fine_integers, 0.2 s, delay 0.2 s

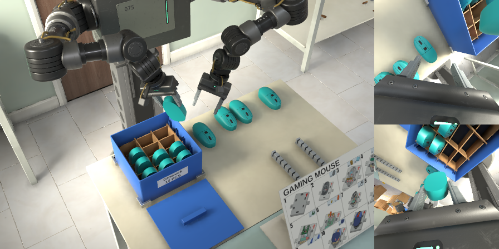R 445 -60 1093, -1 36 -93, -63 -73 -28, 54. L 412 93 977, -1 -38 -93, -65 -70 29, 75. Base. Camera 1392 -441 2078, -62 29 -73, 44 90 -2
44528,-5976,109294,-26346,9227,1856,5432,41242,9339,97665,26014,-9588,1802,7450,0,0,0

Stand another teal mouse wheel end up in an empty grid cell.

45644,-11132,109385,-29720,3539,279,4432,41053,8387,94717,29508,-3660,264,7450,0,0,2
